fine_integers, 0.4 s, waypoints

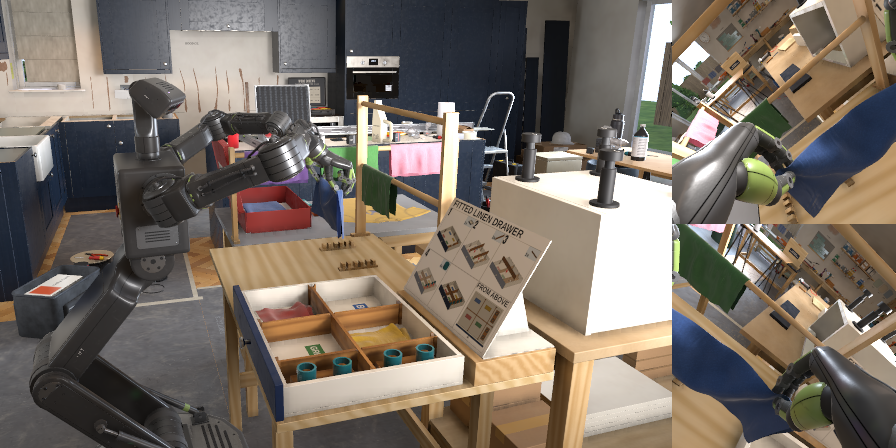R 550 -106 321, 14 1 -99, 99 0 14, 0, tips 15 41 123, 23 54 125, 6 56 124, -10 43 56, -22 42 51. L 563 108 319, 13 -2 -99, -98 14 -13, 0, tips 16 -43 123, 24 -55 125, 6 -54 124, -10 -43 56, -22 -42 51. Base. Camera -105 -1676 717, 36 89 -28, 93 -38 0
55030,-10609,32092,21530,21507,1551,0,1524,4079,12306,2302,5370,12465,642,5629,12449,-1004,4275,5603,-2177,4176,5115,56271,10822,31859,-20033,22996,-1523,0,1644,-4270,12281,2405,-5533,12475,620,-5443,12386,-982,-4337,5617,-2208,-4196,5078,0,0,0

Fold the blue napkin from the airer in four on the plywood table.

52251,-9479,29092,21433,21458,1626,0,1645,5317,11845,2165,4681,12182,587,4937,12139,-1014,4286,5575,-2131,4080,5264,53492,11953,28859,-20009,22966,-1620,0,1678,-5426,11818,2255,-4882,12239,582,-4995,12177,-987,-4347,5590,-2137,-4190,5090,16,-6,-2
